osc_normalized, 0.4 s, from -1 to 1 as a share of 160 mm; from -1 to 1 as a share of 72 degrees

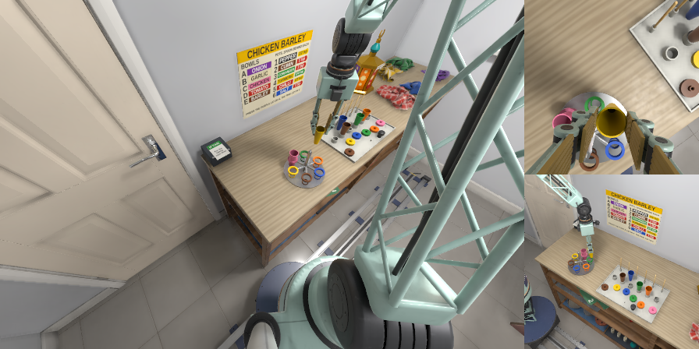R 660 -102 216, 1 -2 -100, -18 -98 1, 43. Base. Camera 52 205 736, 58 -4 -81, -7 -100 0

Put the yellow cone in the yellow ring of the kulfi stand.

[-0.292, 0.495, 0.025, 0.000, 0.000, 0.000, 0.59, 0.000, 0.000, 0.000]
